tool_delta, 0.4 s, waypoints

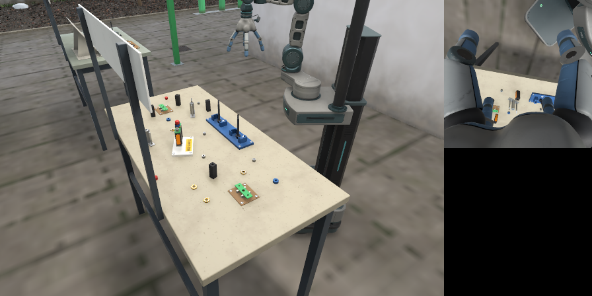R 119 457 1585, 0 100 0, -3 0 -100, 160, tips 0 -93 158, 93 0 158, 0 93 158, -93 0 158. Base. Camera 732, -1 58 81, 100 2 0

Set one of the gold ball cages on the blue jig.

R500500500 B518502612
